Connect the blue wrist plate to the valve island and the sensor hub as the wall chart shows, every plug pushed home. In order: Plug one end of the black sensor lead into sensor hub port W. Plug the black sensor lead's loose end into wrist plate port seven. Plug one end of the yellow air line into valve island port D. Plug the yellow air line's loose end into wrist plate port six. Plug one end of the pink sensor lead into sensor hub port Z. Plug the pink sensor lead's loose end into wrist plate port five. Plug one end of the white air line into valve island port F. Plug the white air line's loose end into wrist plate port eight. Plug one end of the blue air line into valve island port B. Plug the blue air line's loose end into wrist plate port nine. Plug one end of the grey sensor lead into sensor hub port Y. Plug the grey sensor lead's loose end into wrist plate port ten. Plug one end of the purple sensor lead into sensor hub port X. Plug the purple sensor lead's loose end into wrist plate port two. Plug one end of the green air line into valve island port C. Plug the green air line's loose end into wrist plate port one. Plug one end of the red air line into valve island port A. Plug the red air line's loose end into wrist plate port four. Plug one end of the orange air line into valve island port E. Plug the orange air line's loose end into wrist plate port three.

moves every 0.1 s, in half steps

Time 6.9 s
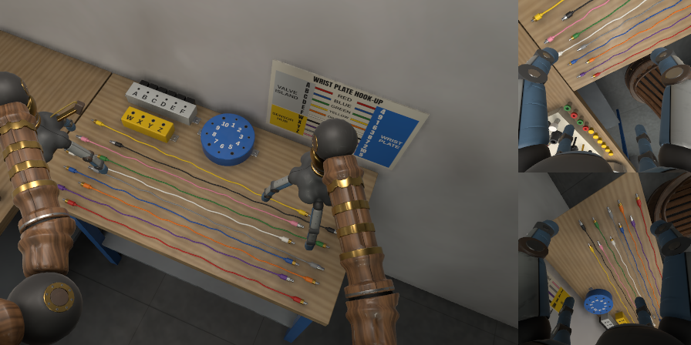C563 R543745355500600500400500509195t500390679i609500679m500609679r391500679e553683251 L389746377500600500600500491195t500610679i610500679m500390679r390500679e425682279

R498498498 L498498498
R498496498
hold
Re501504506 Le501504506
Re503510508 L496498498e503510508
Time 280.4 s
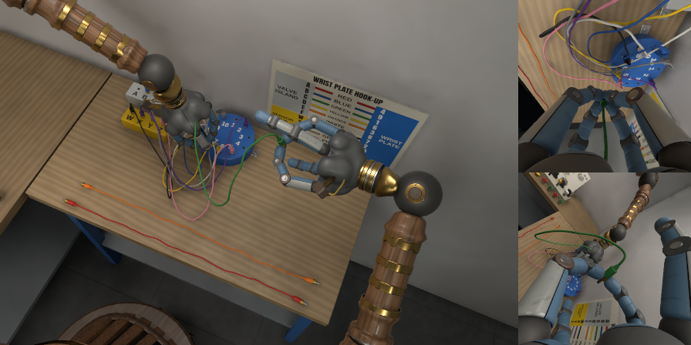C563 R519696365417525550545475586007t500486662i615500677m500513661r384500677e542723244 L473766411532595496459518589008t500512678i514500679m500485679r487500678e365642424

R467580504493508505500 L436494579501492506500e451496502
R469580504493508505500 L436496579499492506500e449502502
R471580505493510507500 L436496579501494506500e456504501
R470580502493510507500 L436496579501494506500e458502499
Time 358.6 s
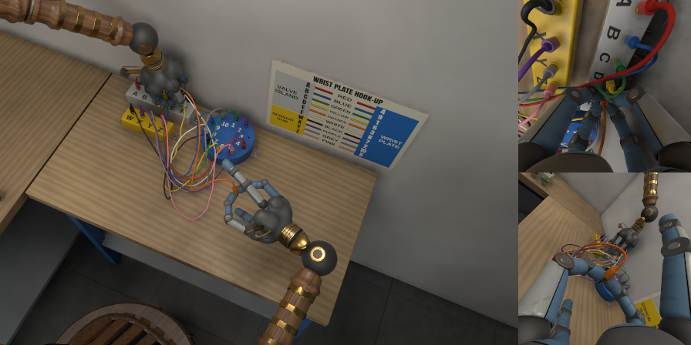C563 R496763369428518567568499573007t500487661i621500675m500514661r385500677e493758233 L447793463517598505435507576007t500513678i515499678m500486678r488500678e356664425

L500512498e496524498
L500506498e490526497
Le494520497
hold
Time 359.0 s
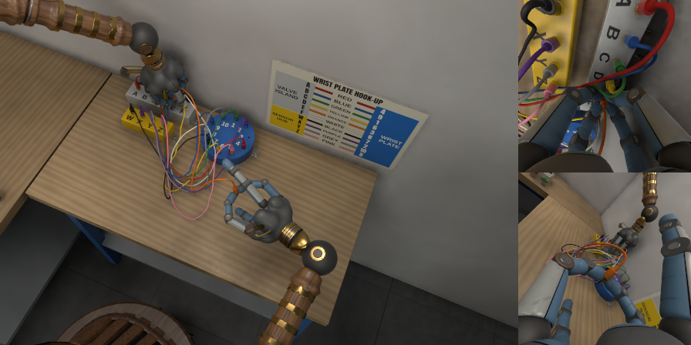C563 R496763370428518567568500573007t500487661i621500675m500514661r385500677e493758233 L447793463517598505435508576007t500513678i515500678m500486678r488500678e355666424

hold
hold
L500502498t500486492i479500487r520500487
L500500498t500491494i485500491m500514491r514500491
Lt500501498i497500497m500502497r501500497
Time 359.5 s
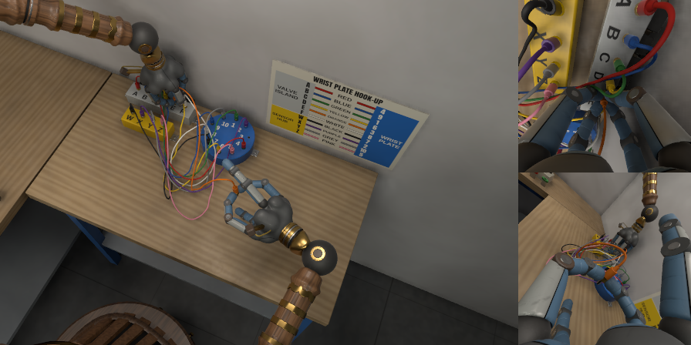C563 R496763370428518567568500573007t500487661i621500675m500514661r385500677e493758233 L447793463517598505435508576008t500514678i515500678m500486678r487500678e354666424

Lt500508500i506500500m500493500r492500500
Lt500508501i507500501m500492501r491500501
L500496498t500508502i506500501m500492502r490500502
L498486500t500507502i505500501m500492503r490500503
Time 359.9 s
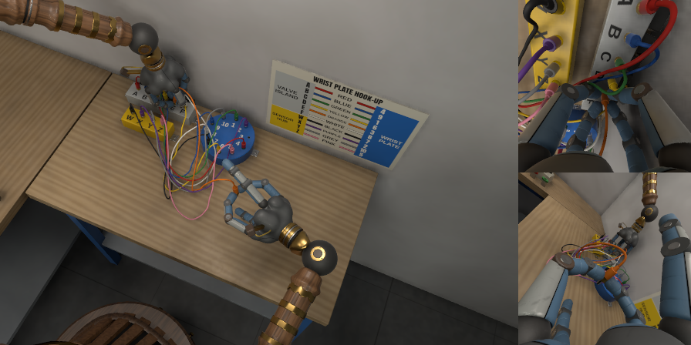C563 R496763370428518567568500573007t500487661i621500675m500514661r385500677e493758233 L447793463518598505435508576021t500520678i522500678m500480677r483500677e354666424

L494472499t500506502m500493503r490500503
L492454499500498500500t500504502r491500503
L493436493498496500500m499498501r494500502e490458503
Re506498503 L497420477496490502500t500502500i502500500m499499500r496501501e492442503
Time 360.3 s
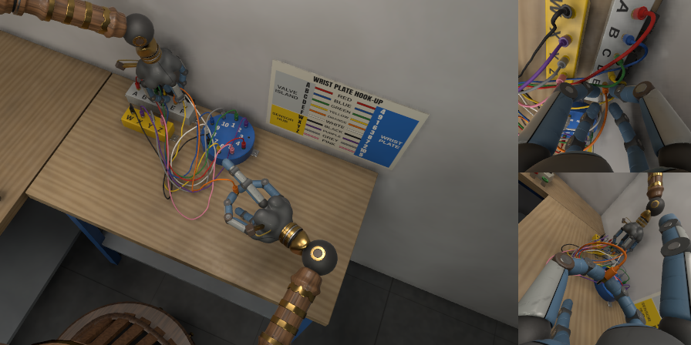C563 R496763370428518567568500573007t500487661i621500675m500514661r385500677e493759233 L446782461518598505433508574031t500525680i524500679m500475680r474500679e351659425

Re508496503 L502408462494482501500t500504499i505500500m500496499r496501500e492438501
L507406455492480501500t500506499i507500500m500494499r494500499e492434497
L508408449490480503500i506500500e502436496
L515414439490478503500t500503500m500496500e507442495
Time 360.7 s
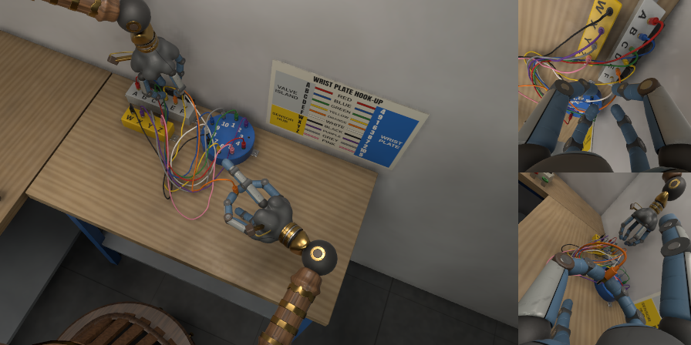C563 R496763370428518567568500573007t500487661i621500675m500514661r385500677e493759233 L447762451516599503422511562042t500531679i530500679m500470679r469500678e348642424

L522424432490476503500
L529438423490474503500
L534452415490474503500e531466496
L541466410490476503500e547470495
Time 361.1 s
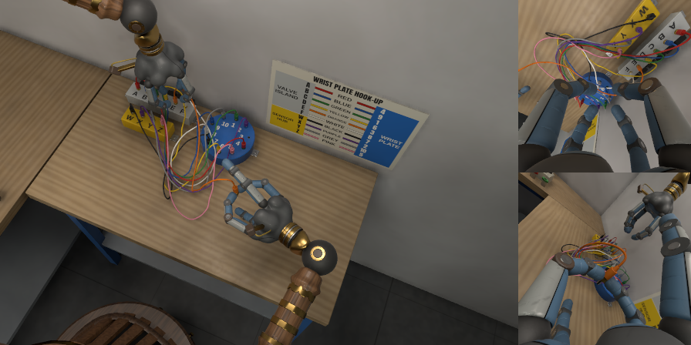C563 R496763370428518567568500573007t500487661i621500675m500514661r385500677e493758233 L454750434514599499411513544044t500532679i531500679m500468679r468500678e352631423

L545476409490476503500
L545482407490476503500
L543484408492476503500e551490496
L543486406492476501500e557486493
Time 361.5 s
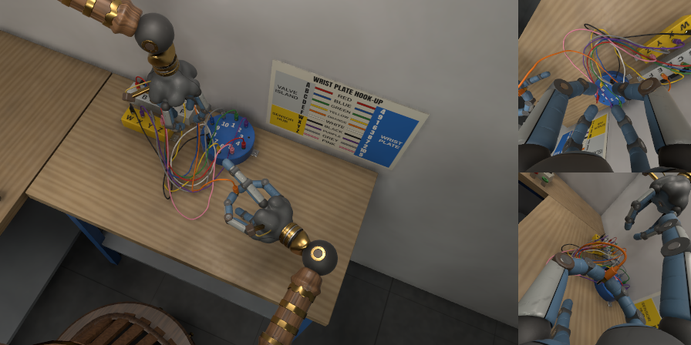C563 R497763370428518567568500573007t500487661i621500675m500514661r385500677e493758233 L464746413513599495404513526044t500532679i531500679m500468679r468500678e362626421

L543486406490476501500e555490492
L543488408490478501500e555498492
L545488411492478501500e557498491
L551492413492480501500e566502488
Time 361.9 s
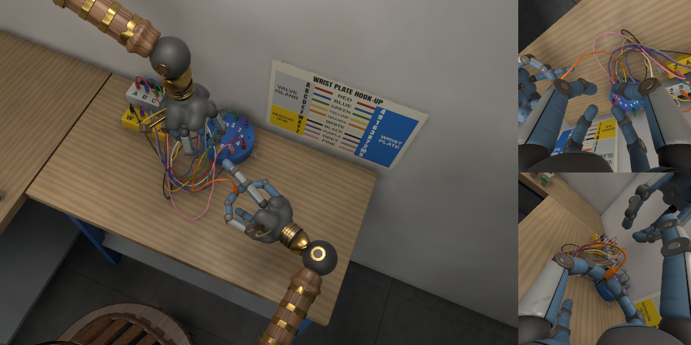C563 R497763370428518567568500573007t500487661i621500675m500514661r385500677e493758233 L475744393513599491401513507044t500532679i531500679m500468679r468500678e375623419

L554494414492484501500e570506486
L560500418494486501500e574514485
L565504425496490502500e579518481
L557506440498494500500e569520482
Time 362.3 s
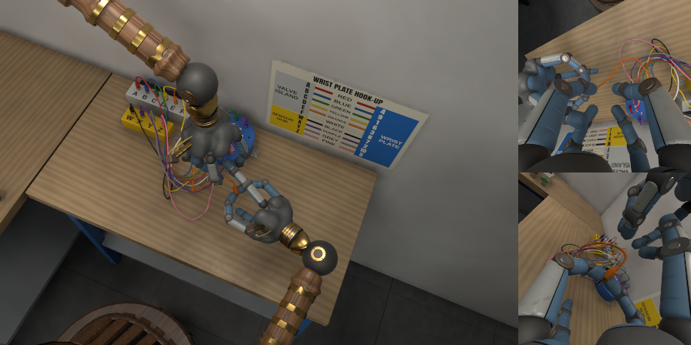C563 R497763370428518567568500573007t500487661i621500675m500514661r385500677e493758233 L489745376512599488401512497044t500532679i531500679m500468679r468500678e392624415

L545506457e550518486
L532504472e538516488
L518504482e525514493
L507500493e512512497
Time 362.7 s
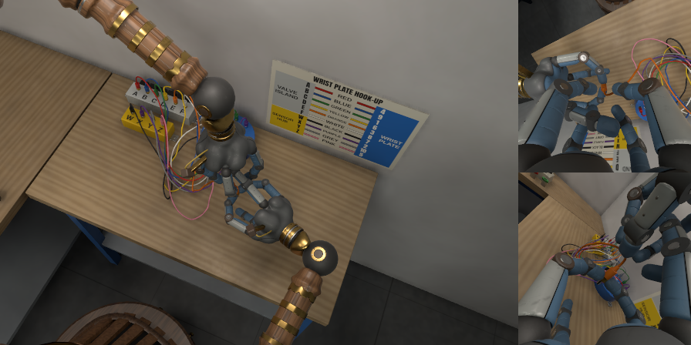C563 R497763369428517567568500573007t500487661i621500675m500514661r385500677e493758233 L496746370512599489401512496044t500532679i531500679m500468679r468500678e401627412

Le504510500
hold
hold
L496500498
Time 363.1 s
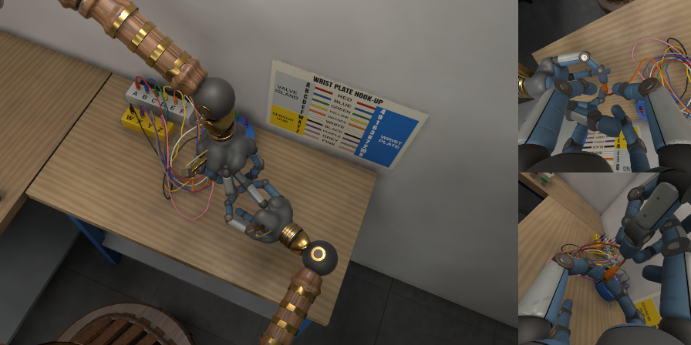C563 R497763369428517567568500573007t500487661i621500675m500514661r385500677e493758233 L496746370513599489401512496044t500532679i531500679m500468679r468500678e401627412

hold
L498510498498500500500
L500532498496500498500e505528505
L502544496t500495500i495500500m500505500r504500500
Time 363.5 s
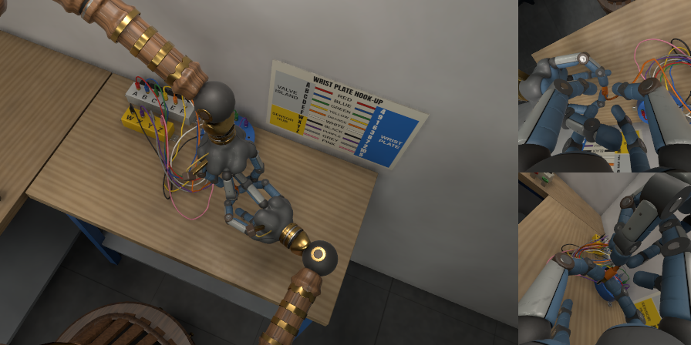C563 R497763369428517567568500573007t500487661i621500675m500514661r385500677e493758233 L496751370513598487401513496044t500532679i531500679m500468679r468500678e402630412

L502540496498500498500
L500528496t500495500i495500500m500505500r504500500
L498518498500500498500t500496500i495500500m500505500r504500500
L498510498500500498500i497500500r504500500
